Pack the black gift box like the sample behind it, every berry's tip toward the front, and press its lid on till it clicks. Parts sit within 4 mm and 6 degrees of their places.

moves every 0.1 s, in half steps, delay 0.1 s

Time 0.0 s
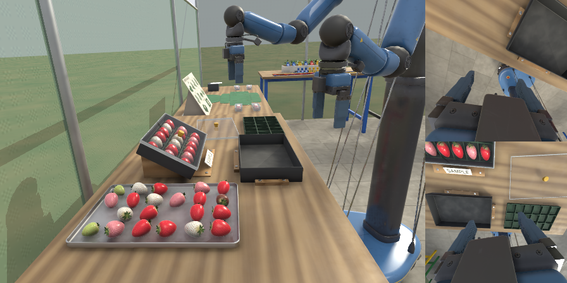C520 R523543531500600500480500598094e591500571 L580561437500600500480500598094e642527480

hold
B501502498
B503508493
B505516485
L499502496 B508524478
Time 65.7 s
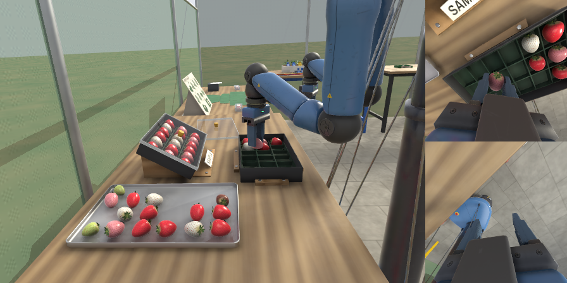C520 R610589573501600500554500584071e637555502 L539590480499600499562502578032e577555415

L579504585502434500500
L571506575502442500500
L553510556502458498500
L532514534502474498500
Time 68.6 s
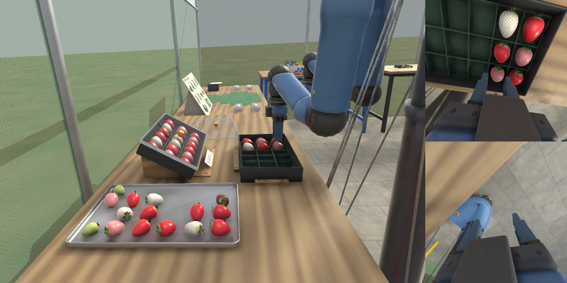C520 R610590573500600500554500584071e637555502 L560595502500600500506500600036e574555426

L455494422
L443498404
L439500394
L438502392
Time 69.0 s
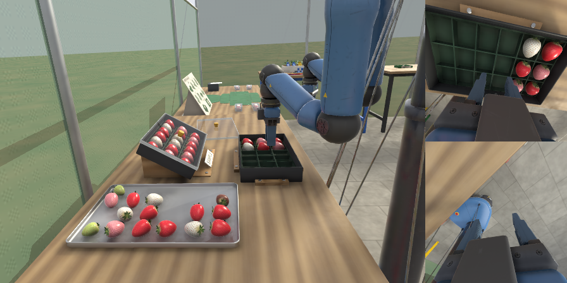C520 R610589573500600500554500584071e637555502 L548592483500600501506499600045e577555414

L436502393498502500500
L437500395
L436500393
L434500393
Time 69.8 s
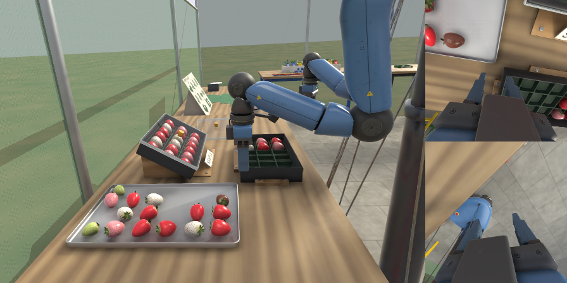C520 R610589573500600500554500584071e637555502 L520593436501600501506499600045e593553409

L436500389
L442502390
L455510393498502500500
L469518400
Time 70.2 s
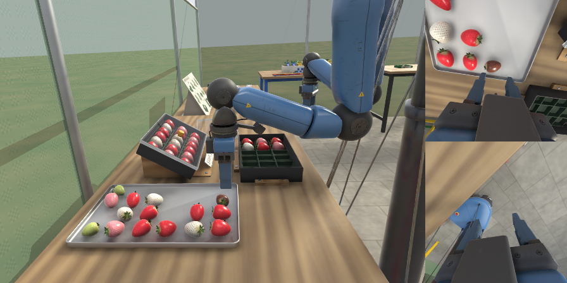C520 R610590573500600500554500584071e637555502 L507593412500600501507499600045e585555417

L480522426
L490518455
L495510478
hold
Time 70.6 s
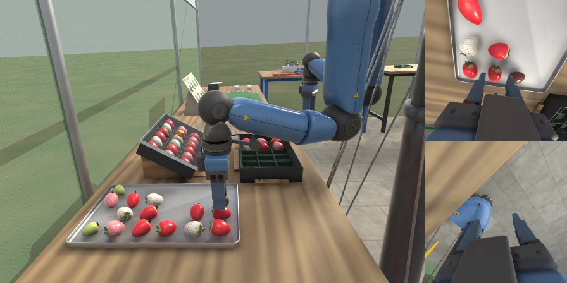C520 R610589573500600500554500584071e637555502 L504597398500600501507499600045e579555417

hold
hold
hold
hold
L500500500
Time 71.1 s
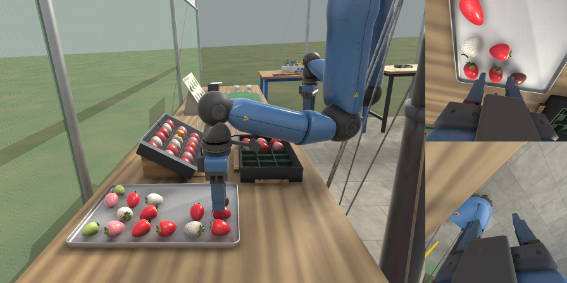C520 R610589573500600500554500584071e637555502 L504597398500600500507500600045e579555417

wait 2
L500514500
L500526500
L500528498
L500526498
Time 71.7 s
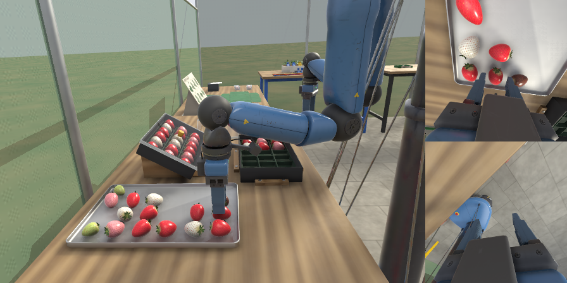C520 R610589573500600500554500584071e637555502 L504600398500600500507500600045e580555417

L500520500
L500512500500500500486
hold
L500500500
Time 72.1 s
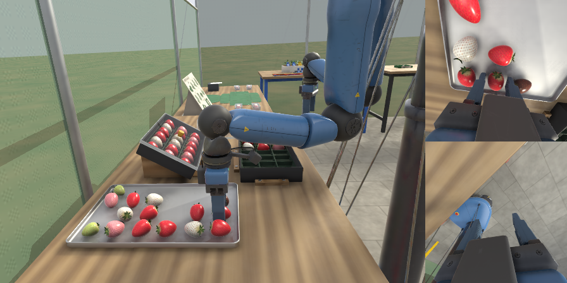C520 R610589573500600500554500584071e637555502 L503605397500600500507500600045e580555417

hold
hold
hold
L500498500
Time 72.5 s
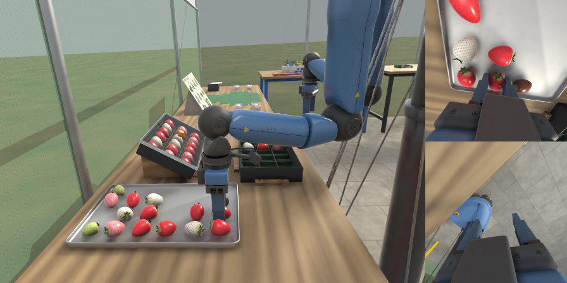C520 R610589573500600500554500584071e637555502 L503605397500600500507500600033e580555417

L500486500
L500470502
L501448506
L503436516
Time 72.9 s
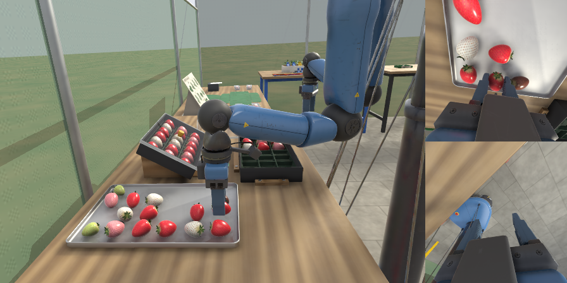C520 R610589573500600500554500584071e637555502 L504600398500600500507500600032e580555417

L509448543
L515468572500498500500
L525484599
L533494616
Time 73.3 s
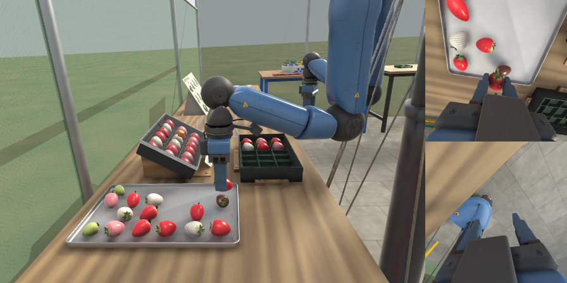C520 R610589573501600500554500584071e637555502 L506590410500600500506500600032e581555417

L536498621
L538500623
L538500623
L538502621
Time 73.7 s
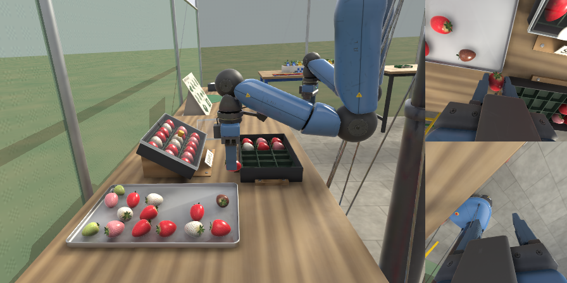C520 R610589573500600500554500584071e637555502 L514590437500600499506501600032e587554413

L536504623
L536504623502498500500
L536502623
L536502623
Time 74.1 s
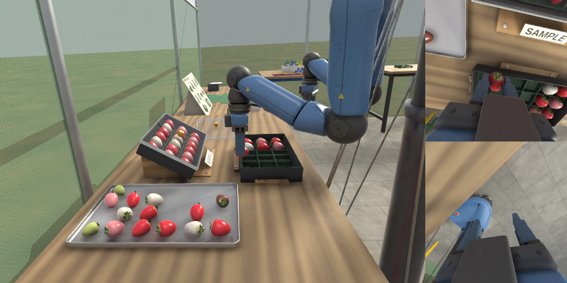C520 R610589573501600500554500584071e637555502 L522590463500600499506501600032e581555413

L535504615
L530506604
L522510575
L514514546
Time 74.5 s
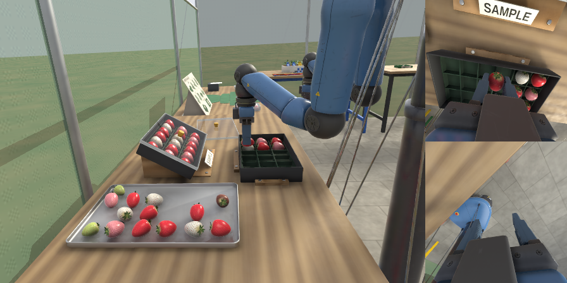C520 R610590573501600500554500584071e637555502 L530591487500600499506501600032e572555422

L505510522
hold
hold
hold
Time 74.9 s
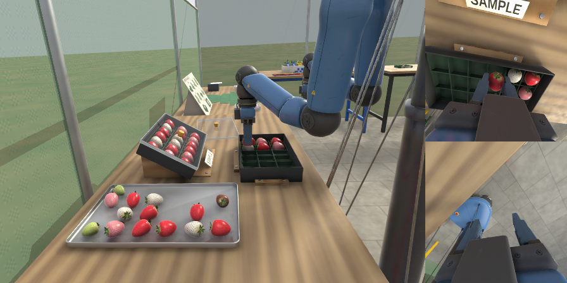C520 R610589573500600500554500584071e637555502 L531593491500600500506500600032e571554426

hold
hold
hold
L500516500
L500532500
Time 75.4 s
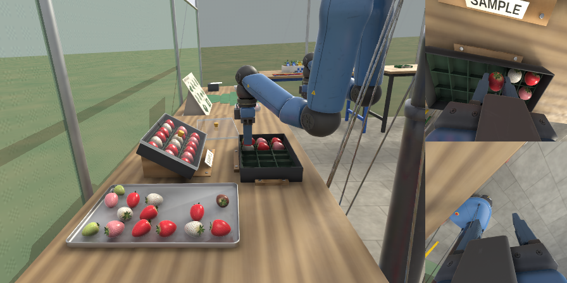C520 R610589573500600500554500584071e637555502 L530593492500600500506500600032e571554425

L500538498
L500538500
L500530500
L500518500
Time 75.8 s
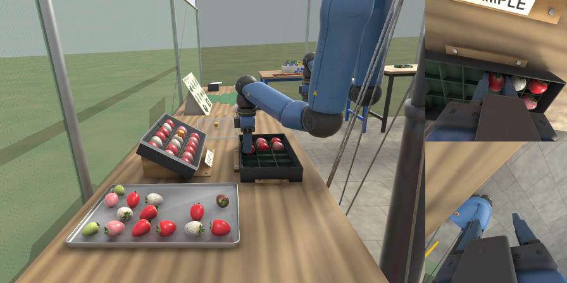C520 R610589573500600500554500584071e637555502 L530602492500600500506500600032e571555424

L500508500
L500502500500500500504
hold
hold
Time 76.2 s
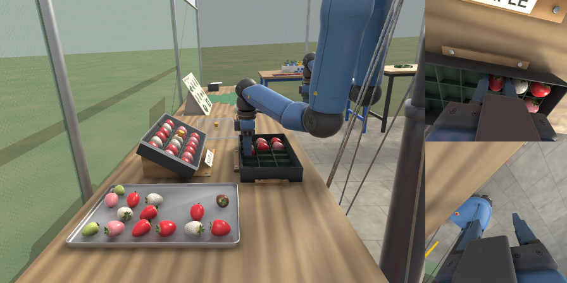C520 R610589573500600500554500584071e637555502 L530604492500600500506500600033e572555424

hold
L502498500
L502486500
L500472498
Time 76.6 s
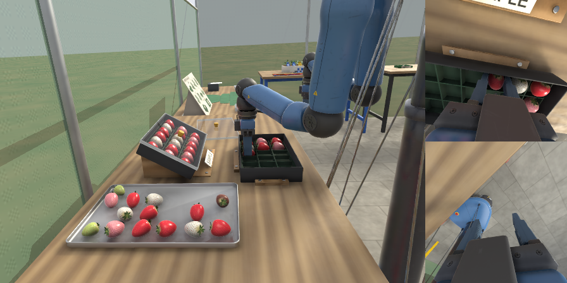C520 R610589573500600500554500584071e637555502 L530603492500600500506500600036e572555424

L497456497
L494450489500498500500
L483464469500494500500
L470484443500490500509
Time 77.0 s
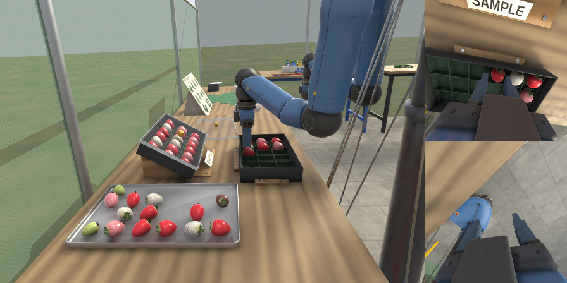C520 R610590573500600500554500584071e637555502 L529594490500600500504500600036e571555425

L455496415500486500500
L445500397500482500500
L441500388500480500500
L441500386498480500500
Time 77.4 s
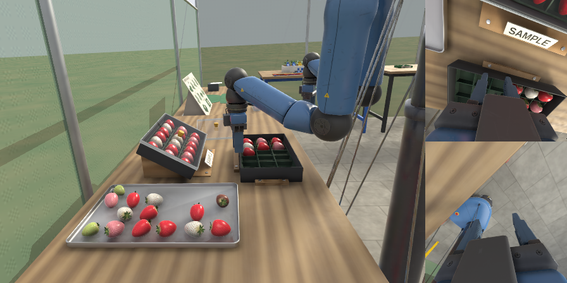C520 R610589573500600500554500584071e637555502 L519593470501600501492499600044e574555418

L443500385498480500500
L441500388498480500500
L436500391498482502500
L429500395498482502500
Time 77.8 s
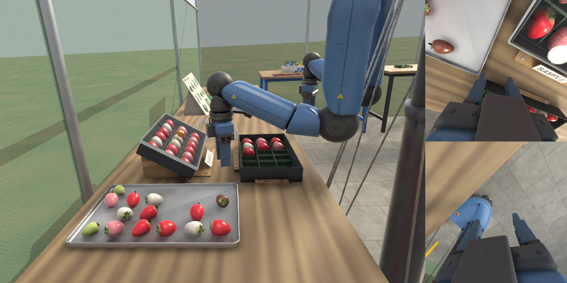C520 R610589573500600500554500584071e637555502 L506593445501600501477499597045e577555416

L413500410498480500500
L396500426498480500500
L385500439498480500500
L382502447498480500500
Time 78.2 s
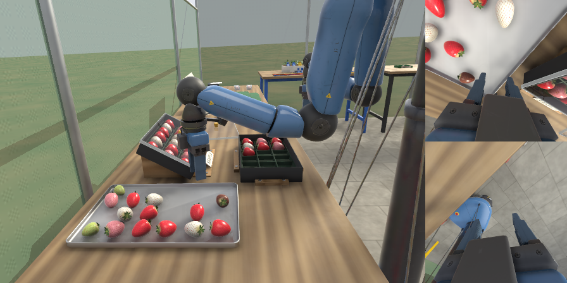C520 R610589573500600500554500584071e637555502 L486593426501600501463499593045e565554418

L388508454498482500500
L399516460498484502500
L428518470498488502500
L455518483498492502500
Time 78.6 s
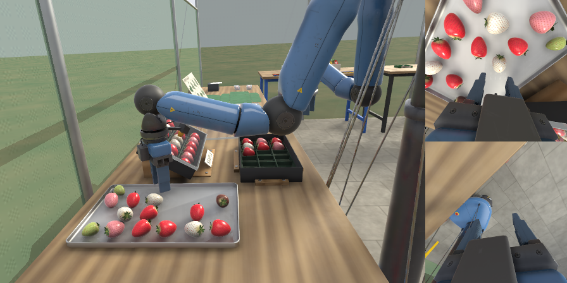C520 R610589573500600500554500584071e637555502 L463595416501600501451500587045e544549416

L478510492
hold
hold
L500500502
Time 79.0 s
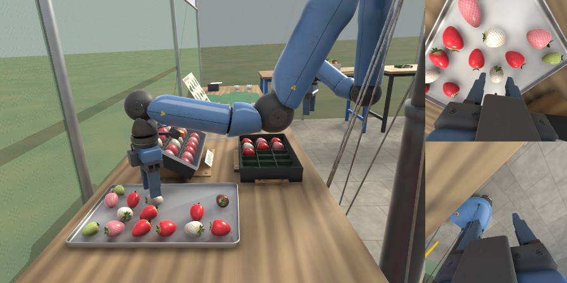C520 R610589573500600500554500584071e637555502 L459597415500600500449500586045e538547416

hold
hold
hold
L500512500
L500526502
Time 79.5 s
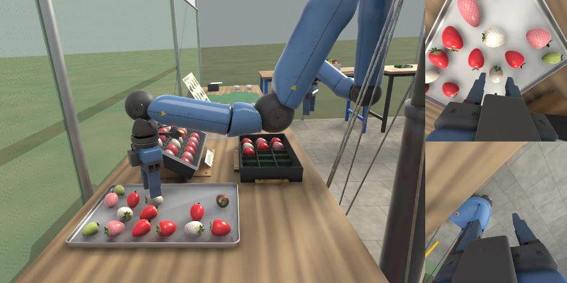C520 R610589573500600500554500584071e637555502 L459598415500600500449500586045e539547416

L500530502
L500528500
L500520498
L500510500500500500485
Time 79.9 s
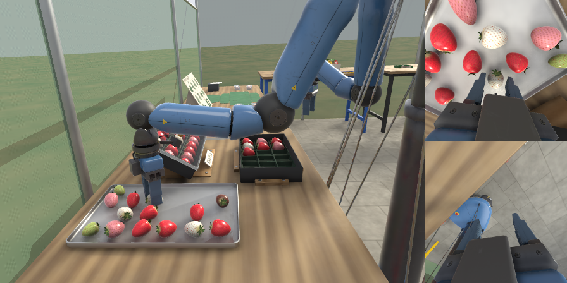C520 R610589573500600500554500584071e637555502 L459604415500600500449500586045e539547416

L500504500
hold
hold
hold
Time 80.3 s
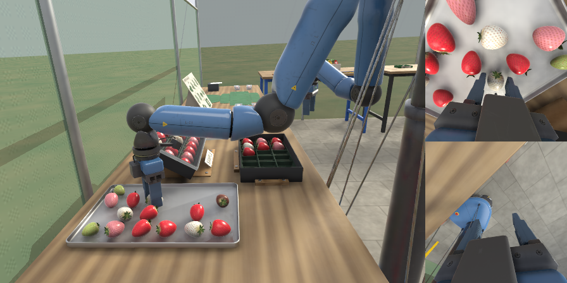C520 R610589573500600500554500584071e637555502 L459605415500600500449500586037e539547416

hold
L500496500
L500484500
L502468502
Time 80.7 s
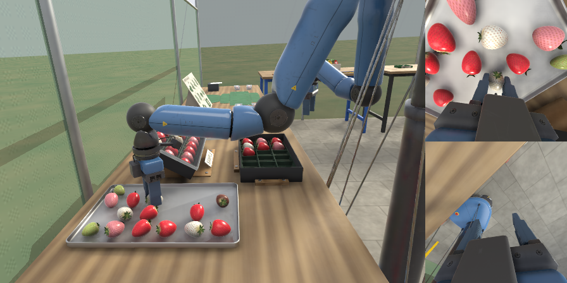C520 R610589573500600500554500584071e637555502 L459605415500600500449500586032e539547416

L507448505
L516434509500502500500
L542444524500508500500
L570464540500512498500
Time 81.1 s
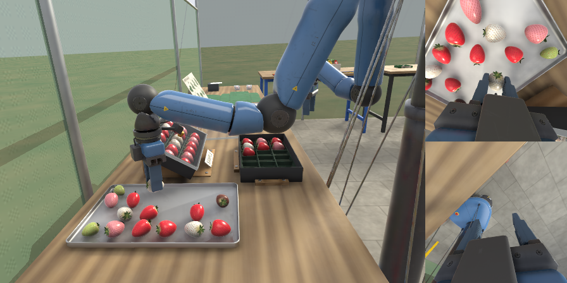C520 R610589573501600500554500584071e637555502 L461594416500600500450500586032e540548416

L593484554500516498500
L607496563500518500500
L613502568500518500500
L610504573502520498500
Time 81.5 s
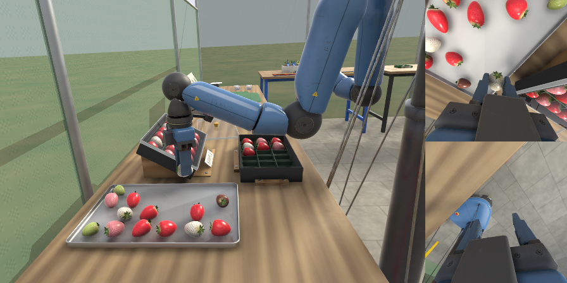C520 R610589573501600500554500584071e637555502 L483589429499600500461500592032e556553419

L603506580502520498500
L596506588500520500500
L592504595500520500500
L588502598502518498500
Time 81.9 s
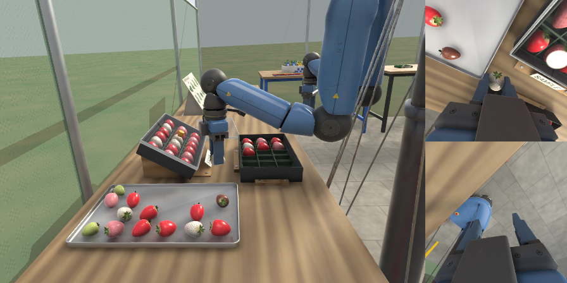C520 R610589573501600500554500584071e637555502 L505590447499600499476501597032e574555417

L588502598502518498500
L588502598502520498500
L590500597502520500500
L590500597502520500500
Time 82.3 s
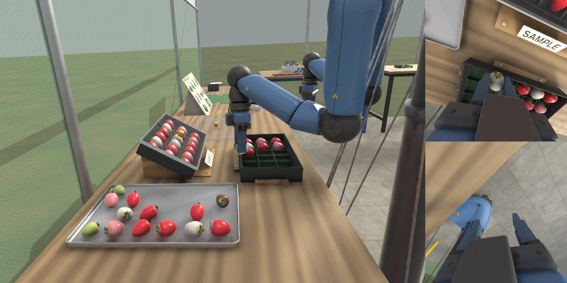C520 R610589573501600500554500584071e637555502 L525590469500600499490501600032e578555414

L585502592502518498500
L575506582502516498500
L556512562502512498500
L535514538502506498500
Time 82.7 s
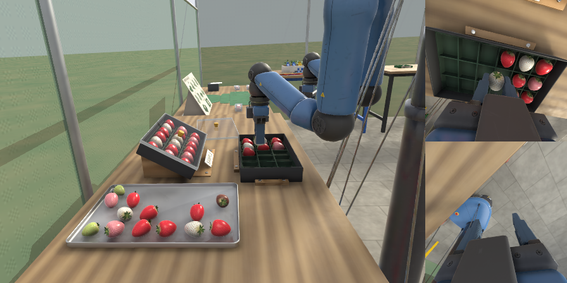C520 R610589573501600500554500584071e637555502 L542591487500600499503501600032e575555418

L516510519502504500500
hold
hold
hold
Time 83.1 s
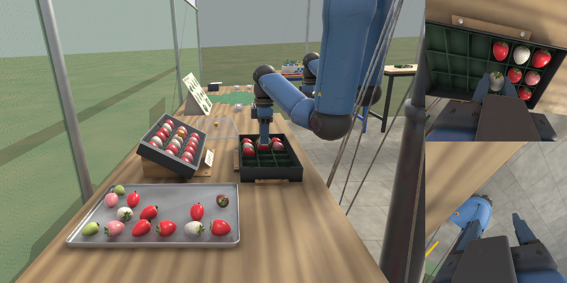C520 R610589573500600500554500584071e637555502 L545593491500600500506500600032e575555420

hold
hold
hold
L502516500
L502532500
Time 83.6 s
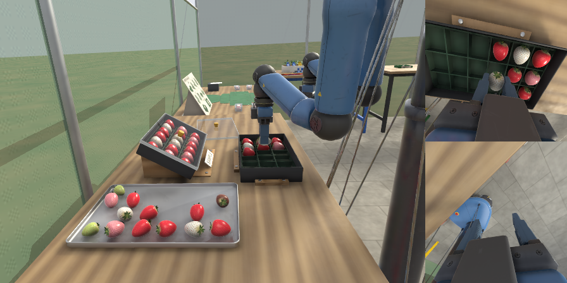C520 R610590573500600500554500584071e637555502 L545593491500600500506500600032e575555419

L502538500
L500536500
L500528500
L500518500
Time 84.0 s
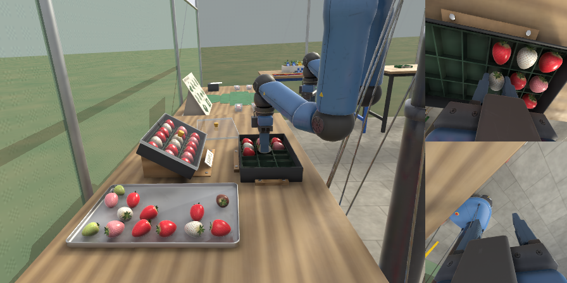C520 R610589573500600500554500584071e637555502 L545602491500600500506500600032e576555418

L500510500
L500504500500500500504
hold
hold
hold
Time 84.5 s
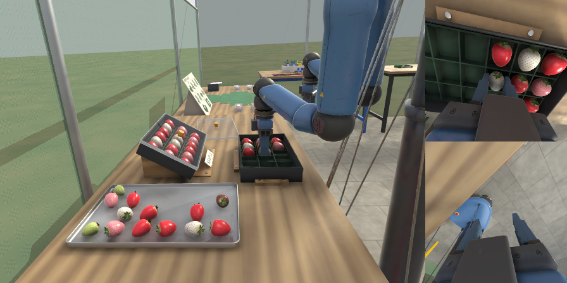C520 R610589573500600500554500584071e637555502 L545604491500600500506500600032e576555418

hold
hold
L500498498
L500486498
L500472500
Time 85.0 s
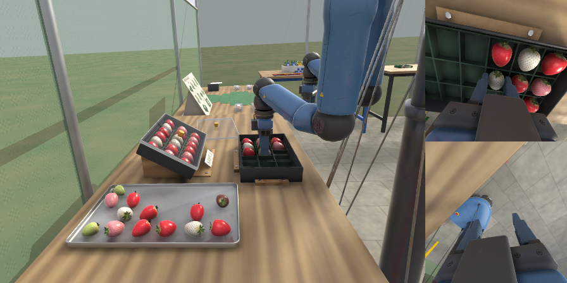C520 R610589573500600500554500584071e637555502 L545603491500600500506500600036e576555417

L498458498
L494450491500504500500
L484464471500514500500
L468484447500526500509
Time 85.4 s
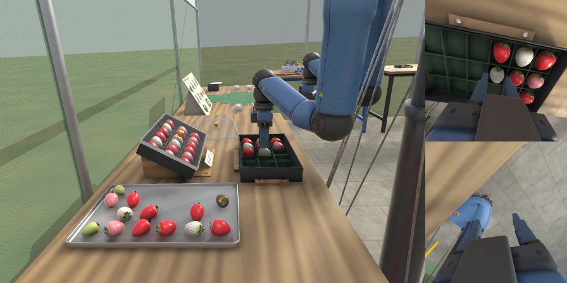C520 R610590573500600500554500584071e637555502 L545595490500600500507500600036e575555418

L453494422500538500500
L441498404500548500500
L437500395498552500500
L436500393498552500500
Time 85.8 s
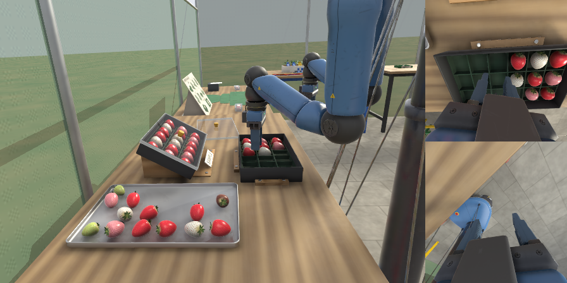C520 R610589573500600500554500584071e637555502 L535592474501600501534499594038e580555411

L434502393498552502500
L434502393498554502500
L434500393498554500500
L434500391498552500500
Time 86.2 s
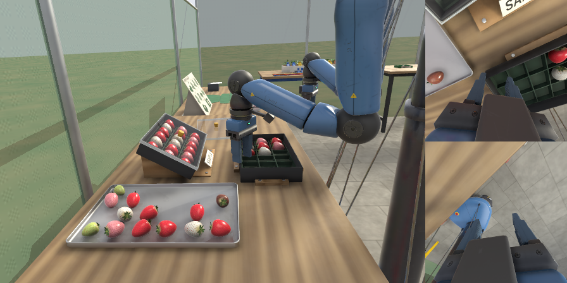C520 R610589573500600500554500584071e637555502 L521593450500600501568499573045e587554410

L432500392498552502500
L434500391498554502500
L434500391498554502500
L434502393496552501500
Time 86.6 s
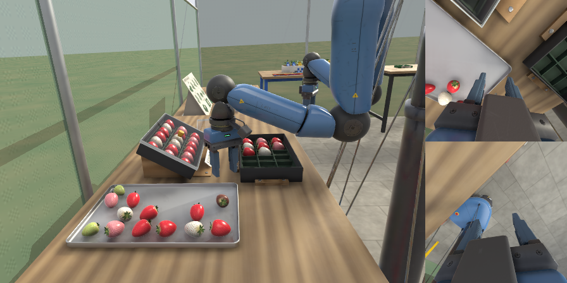C520 R610589573500600500554500584071e637555502 L506593426500600501592499540045e582555416

L438510399496548501500
L444518410498544500500
L460520435498532502500
L475518460498520502500
